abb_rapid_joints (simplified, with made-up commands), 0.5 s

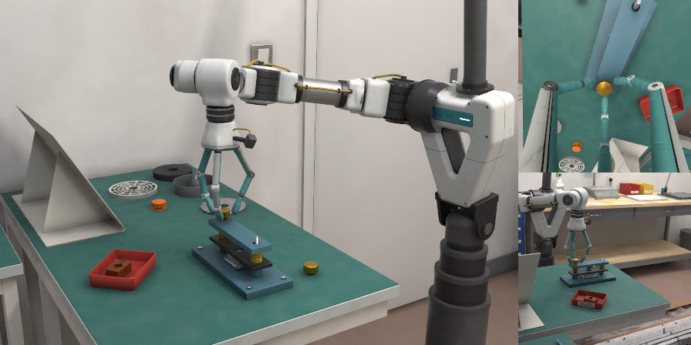R joints 106 32 -86 68 -87 101 -130, 661 -148 114, 0 0 -100, 97 -24 0, 39, tips 0 -26 199, 23 13 199, -22 13 200. Torso joints 254. Camera 1344 970 607, -55 -78 -30, -82 57 -1
MoveAbsJ [106.2,31.9,-85.9,67.6,-86.5,101.2,-129.8], v10, fine, tool0;
g_MoveTo 39.3;
Set_thumb [0.0,-25.9,199.4];
Set_index [22.7,13.1,199.1];
Set_middle [-22.3,13.4,199.8];
Set_torso [254.1];

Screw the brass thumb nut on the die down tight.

MoveAbsJ [105.9,31.9,-85.3,67.6,-86.9,101.5,-166.7], v10, fine, tool0;
Set_thumb [0.0,-25.4,199.4];
Set_index [22.0,13.1,199.0];
Set_middle [-22.1,12.7,199.8];
